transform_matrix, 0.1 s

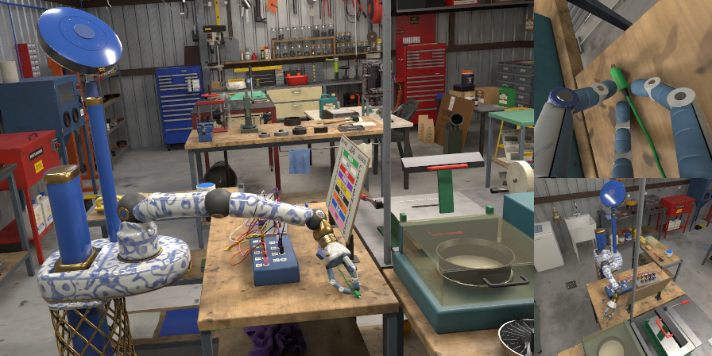R 763 -284 919, 33 -67 -67, -30 59 -75, 20, tips 0 -16 146, 16 9 147, -16 9 147. Base. Camera 471 -1662 1685, 3 96 -27, 100 -6 -7
matrix: -0.895 -0.299 0.331 0.763 -0.446 0.594 -0.669 -0.284 0.003 -0.747 -0.665 0.919; gripper: 0.020; thumb: 0.000 -0.016 0.146; index: 0.016 0.009 0.147; middle: -0.016 0.009 0.147
base: 0.000 0.000 0.000

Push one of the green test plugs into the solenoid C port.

matrix: -0.894 -0.302 0.330 0.763 -0.447 0.595 -0.668 -0.286 0.005 -0.745 -0.667 0.917; gripper: 0.029; index: 0.020 0.014 0.149; middle: -0.020 0.015 0.149
